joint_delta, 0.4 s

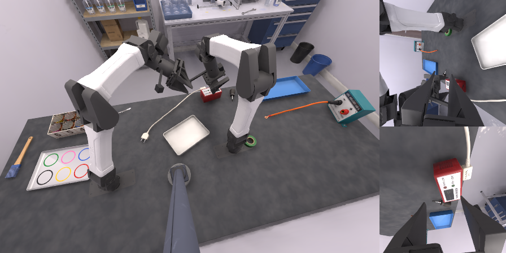R joints 9 11 94 75 115 95, 390 -283 112, 7 -43 -90, 100 8 4, 75. L joints 43 36 51 65 37 34, 290 -126 238, -34 -78 -52, 21 48 -85, 33. Camera -97 -19 628, 47 -14 -87, -28 -96 0

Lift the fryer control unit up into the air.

R495520492493497490500
